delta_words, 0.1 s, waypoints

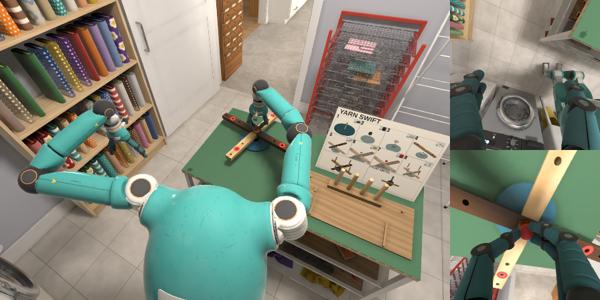R 121 847 894, -2 100 1, -97 -2 25, 12, tips 0 -15 145, 12 14 146, -12 15 146. L -451 745 656, 0 100 0, 98 0 -20, 126, tips 0 75 145, 12 -74 147, -12 -74 147. Base. Camera 955, -4 75 66, 100 5 0

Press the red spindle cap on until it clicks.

R right 1 down 1 near 1 tipaway 1 close 12t500520490i500485494m500482492 L right 0 B500500500
